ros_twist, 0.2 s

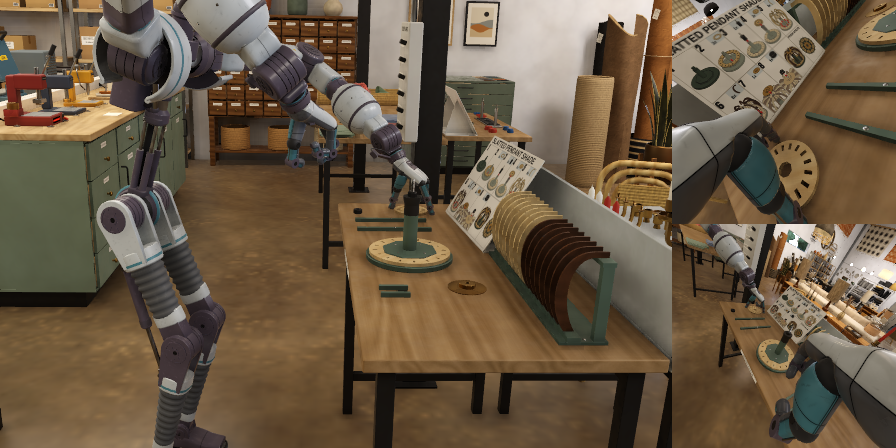R 521 -363 1123, -8 10 -99, 61 79 3, 23, tips 24 28 133, 25 88 135, 9 54 92. L 682 414 835, 0 -1 -100, -96 27 0, 86, tips 21 15 151, 21 -130 152, 9 -54 94. Base. Camera 880 -1811 1437, -19 94 -29, 98 21 2

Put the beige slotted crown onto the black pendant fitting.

right_twist: {linear: {x: 0.000, y: 0.000, z: 0.000}, angular: {x: 0.00, y: 0.00, z: 0.00}}
right_gripper: {position: 0.023}
right_thumb: {thumb_x: 0.000, thumb_y: 0.000, thumb_z: 0.000}
right_index: {index_x: 0.000, index_y: 0.000, index_z: 0.000}
right_middle: {middle_x: 0.000, middle_y: 0.000, middle_z: 0.000}
left_twist: {linear: {x: 0.000, y: 0.000, z: 0.000}, angular: {x: 0.00, y: 0.00, z: 0.00}}
left_gripper: {position: 0.072}
left_thumb: {thumb_x: 0.000, thumb_y: -0.045, thumb_z: 0.010}
left_index: {index_x: 0.000, index_y: 0.050, index_z: 0.008}
left_middle: {middle_x: 0.000, middle_y: 0.000, middle_z: 0.000}
cmd_vel: {linear: {x: 0.000, y: 0.000}, angular: {z: 0.00}}
